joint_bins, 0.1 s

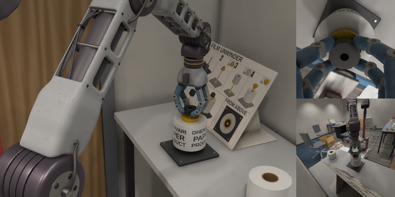R joints -34 38 85 0 58 93, 819 353 159, 0 0 -100, 52 -85 0, 23, tips 19 -22 144, 18 18 145, -18 19 145, -18 -21 146. Torso joints 368. Base. Camera 251 -612 691, 36 84 -41, 92 -40 0

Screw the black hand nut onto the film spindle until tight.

128 128 128 128 128 173 17 128 128 128 128 128 128 128 128 128 128 128 128 128 128 128 128
